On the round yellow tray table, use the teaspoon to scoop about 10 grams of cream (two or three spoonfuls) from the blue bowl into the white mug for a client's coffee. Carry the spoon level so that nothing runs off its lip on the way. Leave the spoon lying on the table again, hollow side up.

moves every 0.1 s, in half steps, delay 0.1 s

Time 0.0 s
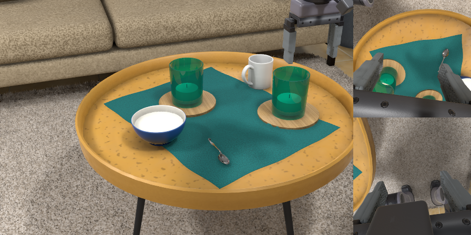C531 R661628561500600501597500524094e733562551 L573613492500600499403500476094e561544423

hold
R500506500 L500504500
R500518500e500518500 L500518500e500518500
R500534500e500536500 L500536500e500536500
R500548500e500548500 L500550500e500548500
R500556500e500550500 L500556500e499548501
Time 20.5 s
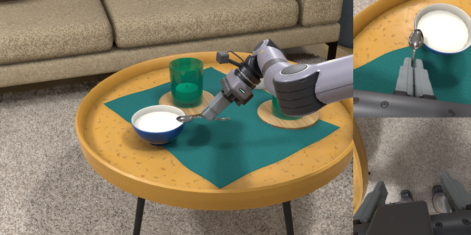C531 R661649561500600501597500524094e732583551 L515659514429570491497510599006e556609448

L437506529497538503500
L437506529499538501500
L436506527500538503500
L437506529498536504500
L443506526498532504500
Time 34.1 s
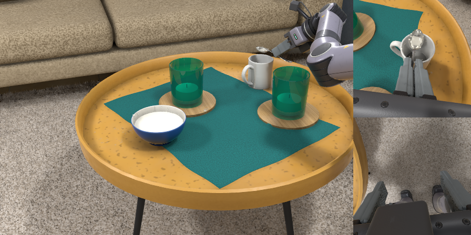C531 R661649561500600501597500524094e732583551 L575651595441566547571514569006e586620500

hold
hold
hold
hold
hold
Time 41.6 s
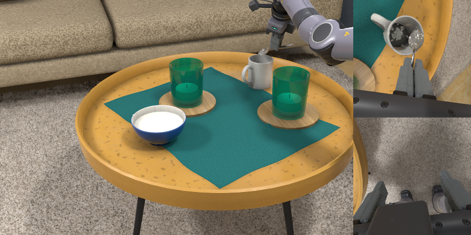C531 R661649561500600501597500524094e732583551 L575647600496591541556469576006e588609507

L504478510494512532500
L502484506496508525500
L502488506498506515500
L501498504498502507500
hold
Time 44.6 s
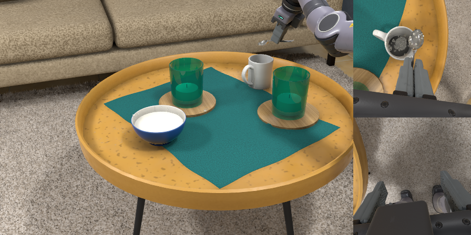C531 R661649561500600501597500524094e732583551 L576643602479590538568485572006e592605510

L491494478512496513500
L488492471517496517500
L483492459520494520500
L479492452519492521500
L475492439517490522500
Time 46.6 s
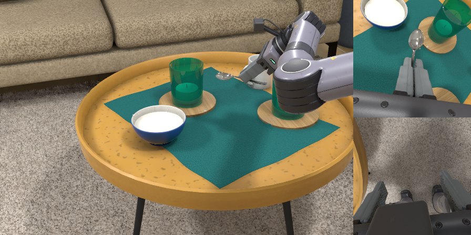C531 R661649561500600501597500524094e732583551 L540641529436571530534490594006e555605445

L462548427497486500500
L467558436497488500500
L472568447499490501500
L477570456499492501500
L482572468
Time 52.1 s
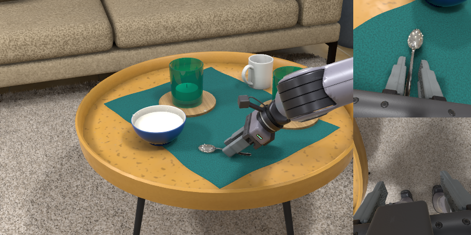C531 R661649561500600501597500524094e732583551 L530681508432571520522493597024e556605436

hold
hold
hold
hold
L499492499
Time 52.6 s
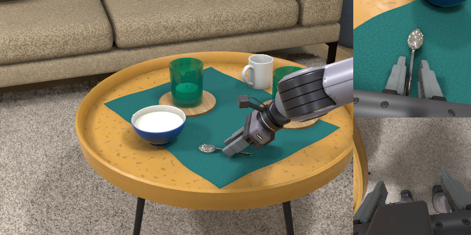C531 R661649561500600501597500524094e732583551 L530681508432571520522493597024e556605436

L500482500
L501462501
L502446506500500500540
L503430516500504500540
L507426526500508500540
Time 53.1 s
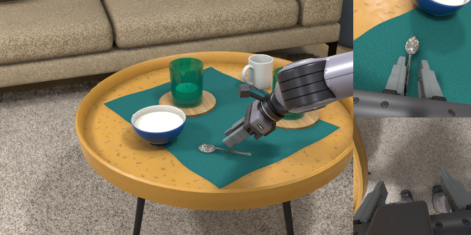C531 R661649561500600501597500524094e732583551 L530673509432571520522493597024e555600435

L512422540500512500540
L516424555499516501540
L521426569499522501540
L526432581497526500530
L530446594497530500500
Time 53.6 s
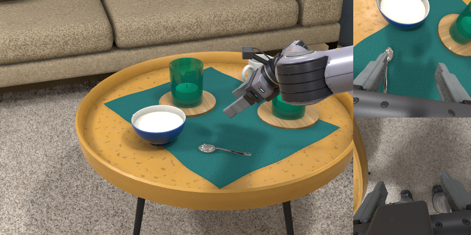C531 R661649561500600501597500524094e732583551 L534653522436571529536494593093e554597436

L533462607499532501500
L535482613500534503500
L537494611500536503500
L537500609499536501500
L537500609499536501500
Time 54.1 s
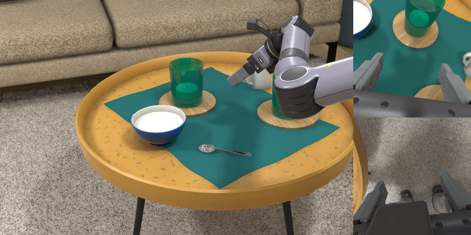C531 R661649561500600501597500524094e732583551 L543646550446571546562496579094e557612452

L536502610500536503500
L536502610501536501500
L537502609501534501500
L537502609500534503500
L537504606500534503500
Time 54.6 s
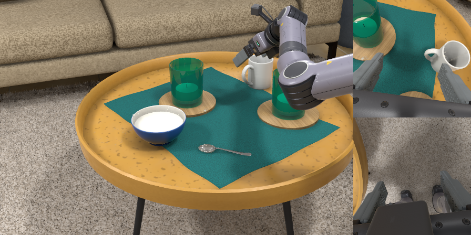C531 R661649561500600501597500524094e732583551 L552646578462570560583497556094e564618472

L536506604500534503500
L532514594501532501500
L527522582501528501500
L523532568501522501500
L519534555501518501500
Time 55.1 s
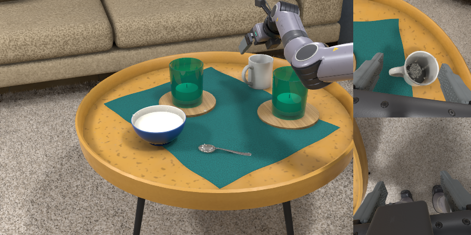C531 R661649561500600501597500524094e732583551 L561648603479570568595499531094e575617492

L513536539500514500500
L507534526500510500500
L502526514
L501518507
hold
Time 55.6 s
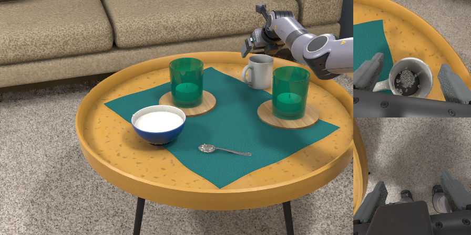C531 R661649561500600501597500524094e732583551 L564656611485570570598500521094e584615501

hold
hold
L500504497
L501508499
L503512500500498503500
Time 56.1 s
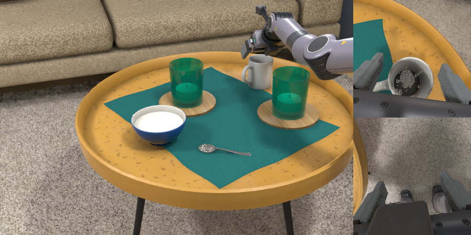C531 R661649561500600501597500524094e732583551 L564657611485570570598500522094e584616501

L506512500
L506512500
L501510501
L500510500
L499512499
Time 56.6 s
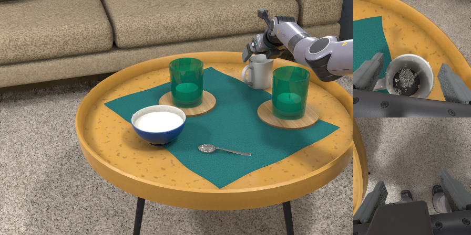C531 R661649561500600501597500524094e732583551 L565660611483570570597501522094e585617502

L499512499
L500512500
L500510500
L500508500
L500506500
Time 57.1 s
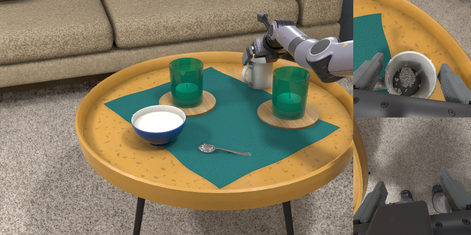C531 R661649561500600501597500524094e732583551 L565663611483569570597501522094e586618502

hold
L500502500
L500500500500500500478
hold
hold
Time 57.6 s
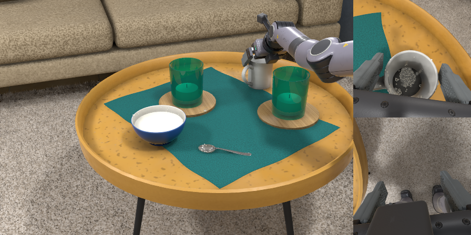C531 R661649561500600501597500524094e732583551 L565664611483569570597501522094e586618502

hold
hold
hold
hold
hold
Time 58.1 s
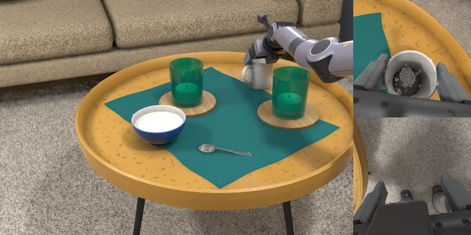C531 R661649561500600501597500524094e732583551 L565663611483569570597501522080e586618502

L500500500500500500490
hold
hold
hold
hold
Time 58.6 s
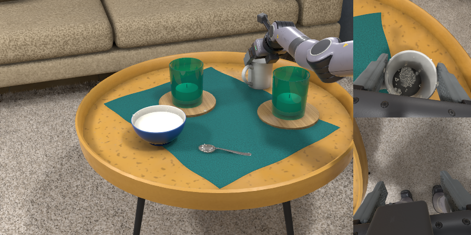C531 R661649561500600501597500524094e732583551 L565663611483570570597501522080e586618502

hold
hold
hold
hold
hold
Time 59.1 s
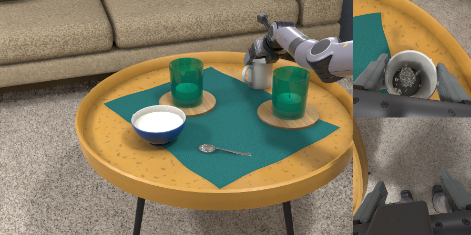C531 R661649561500600501597500524094e732583551 L565663611483570570597501522080e586618502

hold
hold
hold
hold
hold
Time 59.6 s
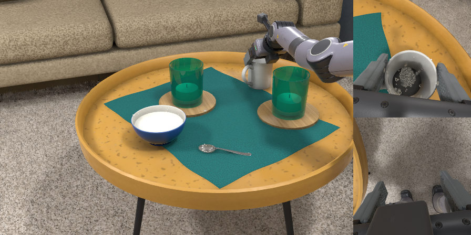C531 R661649561500600501597500524094e732583551 L565663611483570570597501522080e586618502

hold
hold
hold
hold
hold
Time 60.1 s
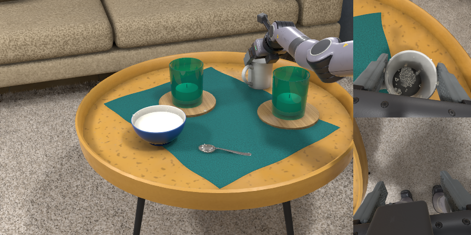C531 R661649561500600501597500524094e732583551 L565663611483570570597501522080e586618502

hold
L500496500
L500488500
L499476499500498500500
L495464497
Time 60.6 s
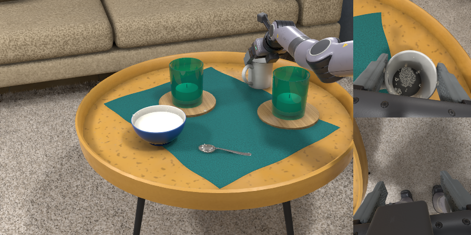C531 R661649561500600501597500524094e732583551 L565663611483570570597501523080e586618502

L491460490500494500500
L484460482500490500500
L478460472501484499500
L470466463501480499500
L463476452500476500500
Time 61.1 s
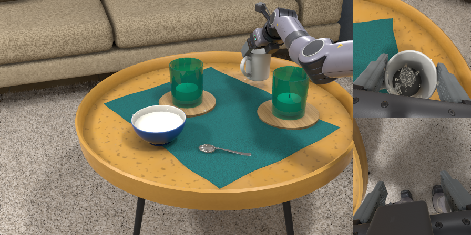C531 R661649561500600501597500524094e732583551 L561653606477570568595500532080e581617498

L457486445499474501500
L449494436500468500500
L445498431500466500500
L442500428500464500500
L442498428500464500500
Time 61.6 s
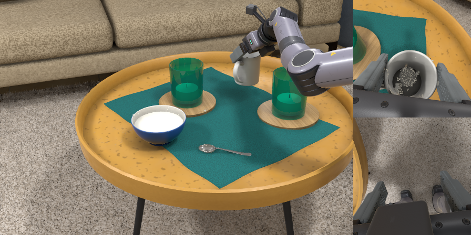C531 R661649561500600501597500524094e732583551 L549651591460570559583500556080e572618487

L442498428500464500500
L441498430499464501500
L441498430499462501500
L439500428500462500500
L441498430500464500500
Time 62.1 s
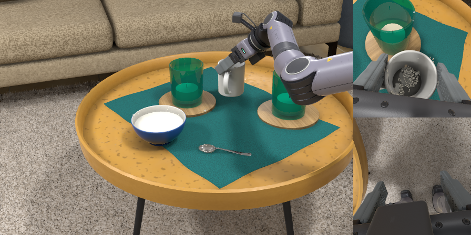C531 R661649561500600501597500524094e732583551 L533651572442570543560501580080e566618477

L439498431499464501500
L440498433500464500500
L440500433500466500500
L446504439500468500500
L454508448499472501500
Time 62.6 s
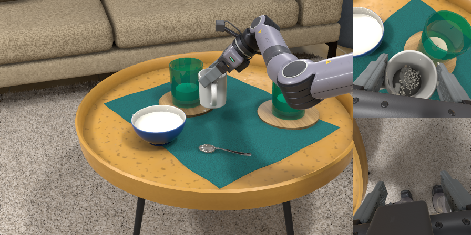C531 R661649561500600501597500524094e732583551 L519651556433570525535500594080e563617471

L462516457499476501500
L468524464500482500500
L477528475500486500500
L484528482500490500500
L494528490
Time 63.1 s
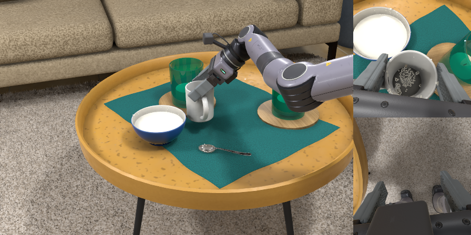C531 R661649561500600501597500524094e732583551 L509657545429570510515501599080e563618469

L498526494500498500500
L501520499
L501512501
hold
hold
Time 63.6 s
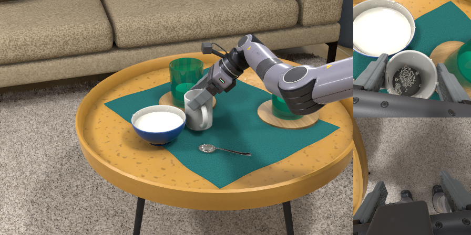C531 R661649561500600501597500524094e732583551 L508662544429570509513500599080e563620469

hold
hold
hold
hold
hold
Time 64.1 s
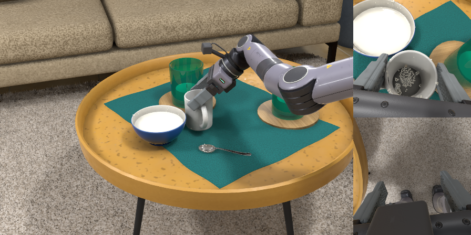C531 R661649561500600501597500524094e732583551 L508662544429570509513500599080e564620469

hold
L500502500
L500506500
L501510501
L500508500
